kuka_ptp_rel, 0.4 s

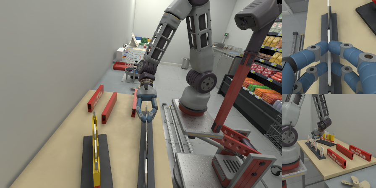R joints -14 18 143 83 50 -54, 584 274 132, -7 77 -63, 99 -2 -14, 0, tips 18 -7 146, 18 6 146, -18 9 147, -18 -8 147. Torso joints 412. Camera 644 769 499, -4 -89 -45, -99 -2 12

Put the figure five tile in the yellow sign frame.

PTP_REL {A1 0.08, A2 -1.48, A3 -0.59, A4 -1.76, A5 0.35, A6 2.66}
